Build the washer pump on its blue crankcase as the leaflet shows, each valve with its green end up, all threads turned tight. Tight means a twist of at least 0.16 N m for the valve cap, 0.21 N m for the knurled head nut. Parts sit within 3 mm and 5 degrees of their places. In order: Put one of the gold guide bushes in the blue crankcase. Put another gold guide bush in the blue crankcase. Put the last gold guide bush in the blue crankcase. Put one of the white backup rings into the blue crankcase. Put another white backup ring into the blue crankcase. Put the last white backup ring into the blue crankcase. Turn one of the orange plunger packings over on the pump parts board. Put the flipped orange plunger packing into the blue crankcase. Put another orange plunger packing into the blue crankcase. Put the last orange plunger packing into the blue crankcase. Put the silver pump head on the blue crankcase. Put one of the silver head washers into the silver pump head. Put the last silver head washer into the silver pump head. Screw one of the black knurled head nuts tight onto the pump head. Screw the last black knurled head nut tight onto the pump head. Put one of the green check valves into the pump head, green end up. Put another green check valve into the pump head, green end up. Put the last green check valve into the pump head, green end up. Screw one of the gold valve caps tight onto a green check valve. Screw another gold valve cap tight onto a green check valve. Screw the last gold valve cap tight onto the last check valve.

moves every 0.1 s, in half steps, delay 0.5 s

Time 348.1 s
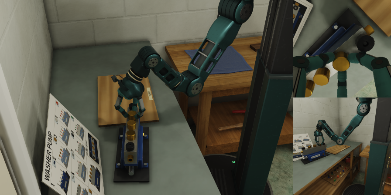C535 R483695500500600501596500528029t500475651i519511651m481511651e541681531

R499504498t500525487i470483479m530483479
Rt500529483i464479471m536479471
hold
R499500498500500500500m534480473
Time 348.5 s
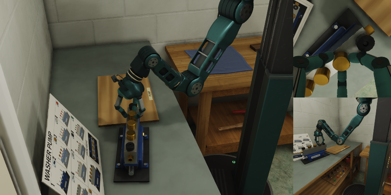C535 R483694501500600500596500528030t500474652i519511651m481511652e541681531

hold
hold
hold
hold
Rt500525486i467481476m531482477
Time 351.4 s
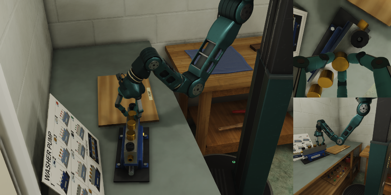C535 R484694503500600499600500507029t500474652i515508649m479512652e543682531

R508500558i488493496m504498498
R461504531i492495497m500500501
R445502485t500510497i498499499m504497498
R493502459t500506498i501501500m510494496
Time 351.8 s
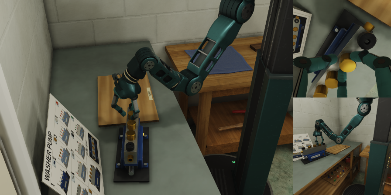C535 R482694498500600500600500507028t500481649i527516654m485509650e542680527

R544504468t500501500m513493495
R543504519t500499501i491495497m509495496
R508500555i489493496m501500500
R461502528t500506498i491495497m497502501
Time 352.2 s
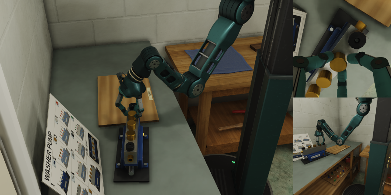C535 R481694500501600500600500508031t500479650i521512652m477513653e539679529

R446502484t500509497i498499500
R495502458t500505498i501501501m508495497
R545502467500498500500t500501500m511493496
R545504518500490500500t500499500i492495497m508495497
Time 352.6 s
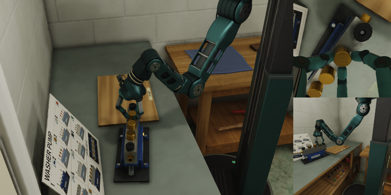C535 R485694500499600499600501508029t500471653i519511651m485509650e543682531

R516500556500482500500i490494496m502499500
R496502531502474499500t500507498i493496497m499501501
R485500494500470497500t500511496i499499499
R486502483t500512496i501501501m504498498
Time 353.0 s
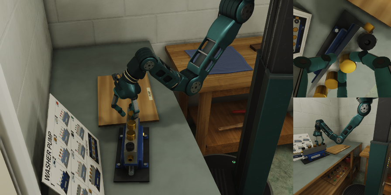C535 R484695498500600500600500508030t500479651i525514653m483510651e542680527

R492502483500494500500t500511496
Rm507496497
Rt500508497m508495496
Rt500507497m508495496
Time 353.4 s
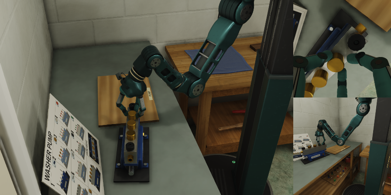C535 R484694503500600500597500523029t500472653i515509650m480512652e542682532

Rm509495496
Rt500506498i493496497m510494496
R500502500t500513495i482490491m519489490
R500504500t500520490i472484483m528484482
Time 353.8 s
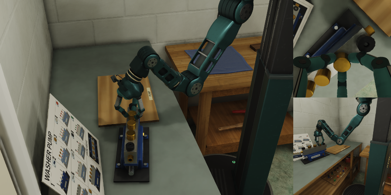C535 R483695500500600500596500528029t500479651i520511652m479512652e541681531

Rt500522489i472484482m529483481
R500502500500504500500t500524486i469482478m533481477
R502502499500516500500t500527484i466480475m536479473
R502502499500528500500t500529482i464479472m538478470
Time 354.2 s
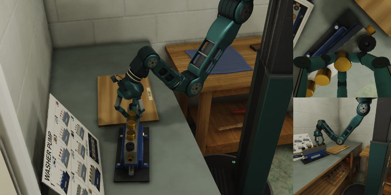C535 R483695500500600500596500528028t500479651i519511651m480511652e541681531

R502502499500534500500
R502502499500534500500t500528483
R502502499500534500500
R502502499500534500500
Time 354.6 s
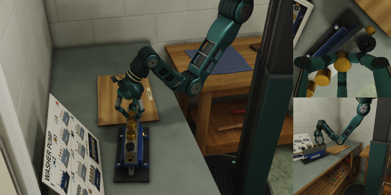C535 R483695500500600500597500526026t500480651i518511651m480511652e542681531

R502502499500534500500
R502502499500532500500
hold
R502500496500508500500
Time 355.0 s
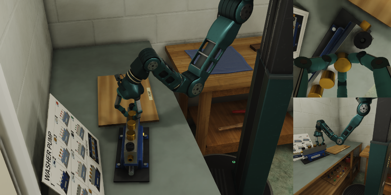C535 R483695501500600500600500503026t500481650i518511651m480511652e542681529

hold
hold
R502500499500500500500
hold
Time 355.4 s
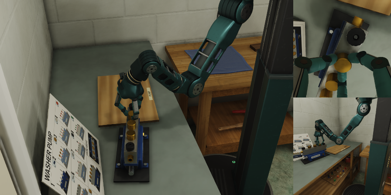C535 R483695501500600500598500481025t500481650i518511651m480511652e541680527

hold
hold
R500500500500500500500
hold
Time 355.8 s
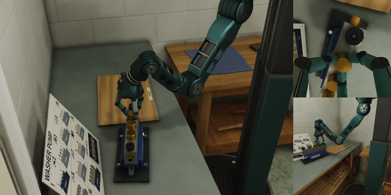C535 R483695501500600500598500481025t500481650i518511651m480511652e541680527

hold
hold
Rt500523487i468482477m534481475
R502500499500504500500t500510496i485492493m516491493
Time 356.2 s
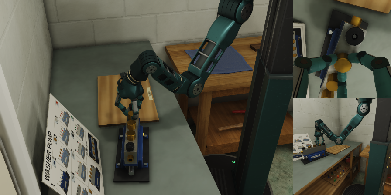C535 R483695501500600500598500482025t500481650i518511651m480511652e541680527

R502500496500506500500t500499500i500500501m500500501
Ri501500500
Rm500500499
R502500499500494500500m500500499
R502500499500482500500i498499499
R500500500500476500500
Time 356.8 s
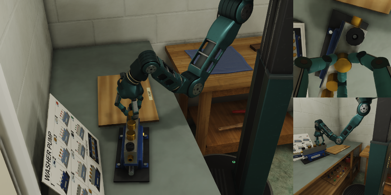C535 R483695501500600500598500481027t500481650i519511651m480512652e541679527

R500500500500476500500t500503499i497498499
R502500499500476500500
R502500499500476500500m501499500
R500500500498484501500t500504498i497498499
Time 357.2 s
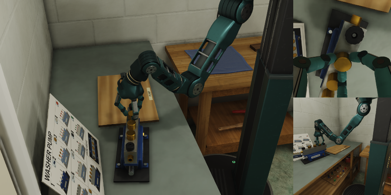C535 R483695500500600500599500484030t500478651i521512652m479512652e541680527

hold
Rt500504498
Rt500504498i496498498m502499499
R503500500t500505498
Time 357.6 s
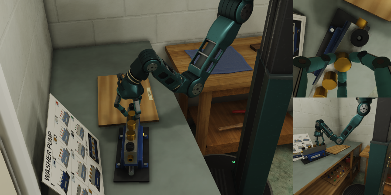C535 R483695500500600500600500504030t500478651i520512652m479512652e542681529

R512498518
R518496539
R489498519502500499500t500507497i499499500
R449498477t500508497i502501501m506497498
R475498449t500506497m509495497
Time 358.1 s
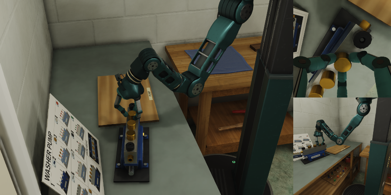C535 R483695500500600500600500507029t500479650i520511651m479512652e542681529

R537502450t500500501m512493496
R554504498t500497502m506497499
R526500556i489494497m499500501
R478502550i491495497m497502501
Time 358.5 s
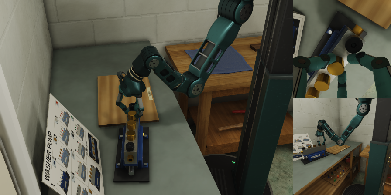C535 R482695503501600500600499508031t500481649i517510650m472516654e540680530

R443504499t500510496i497498499
R473500460t500508497i501500500
R538500452t500502499m508496498
R556502497500494500500t500499500i497498499
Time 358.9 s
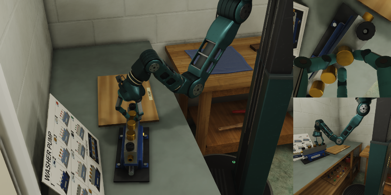C535 R485694498499600499600501508032t500474653i523513652m483510651e543682530

R529500553498486501500i490494497m501499499
R501502553502476499500i492495497m499500500
R486502511500470497500t500505499i499499500m501499500
R486500483499478498500t500509497i495497498m508495497
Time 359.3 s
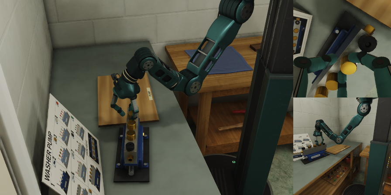C535 R480694499500600500600500507032t500482649i525515653m478513652e541680527

R492500481t500510497i491495496m517491493
R495500484501498502500t500508497i492495496m515492493
Rt500505498i496498498m511494495
Rt500502499i497499499m507497497
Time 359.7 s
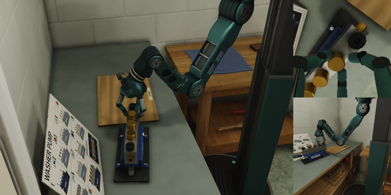C535 R484695503500600500598500521032t500472652i518510650m479512652e542682532

Rt500499500i498500499m505499498
Ri496499498m507498497
R498502497t500510496i484492492m519491490
R497504500t500523489i473485483m529483481
